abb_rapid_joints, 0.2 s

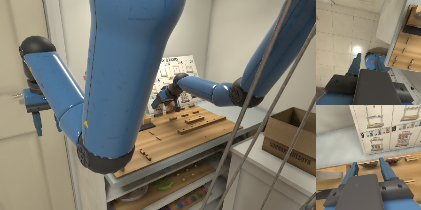R joints 3 18 70 3 -44 -4, 699 -241 77, 70 0 -71, 0 -100 0, 64. L joints 10 13 108 0 -114 -10, 507 289 179, 12 2 -99, 0 -100 -2, 42. Torso joints 802. Base. Camera -127 353 483, 76 -53 -37, -57 -82 2
T_ROB_R: MoveAbsJ [3.1,17.9,70.4,3.2,-43.7,-4.3], vmax, fine, tool0;
T_ROB_R: g_MoveTo 64.4;
T_ROB_L: MoveAbsJ [9.8,12.6,108.2,0.1,-114.0,-10.0], vmax, fine, tool0;
T_ROB_L: g_MoveTo 41.9;
Set_torso [802.3];
Set_base [0.0,0.0,0.0];

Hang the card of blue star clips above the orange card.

T_ROB_R: MoveAbsJ [3.0,18.9,67.1,2.9,-40.9,-4.3], vmax, fine, tool0;
T_ROB_R: g_MoveTo 24.4;
T_ROB_L: MoveAbsJ [9.8,12.5,108.3,0.1,-114.0,-10.1], vmax, fine, tool0;
Set_base [0.0,-0.1,0.0];
